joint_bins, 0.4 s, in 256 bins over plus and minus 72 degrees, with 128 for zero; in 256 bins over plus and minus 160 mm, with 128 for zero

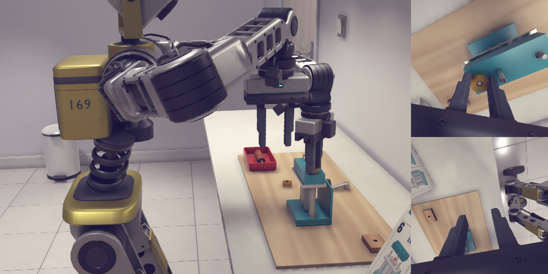R joints 121 70 -99 128 -69 100 -31, 317 -263 292, 0 0 -100, -100 1 0, 36. L joints 90 3 -95 76 91 -86 -145, 449 -54 157, 0 0 -100, 63 78 0, 25. Torso joints 433. Base. Camera 140 -1178 581, 5 96 -29, 100 -6 -3

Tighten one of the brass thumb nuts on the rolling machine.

128 128 128 128 128 128 128 84 128 128 128 128 128 128 128 93 128 128 128 128
